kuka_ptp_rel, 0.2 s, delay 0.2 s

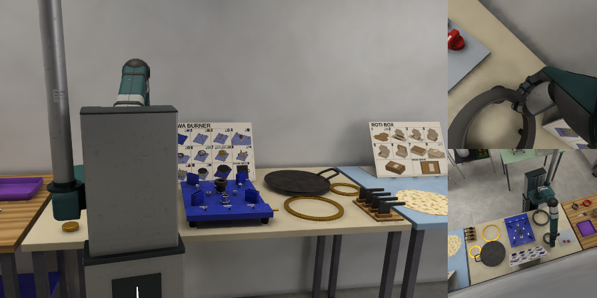R joints 11 54 88 19 0, 636 -95 865, -31 6 -95, 93 -18 -32, 19, tips 16 30 124, 23 64 125, 5 64 125. Torso joints 708. Base. Camera -1115 62 1464, 92 -29 -26, -29 -96 3

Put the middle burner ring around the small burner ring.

PTP_REL {A1 0.06, A2 0.08, A3 -1.97, A4 3.98, A5 -0.04}
GRIP(4.2)
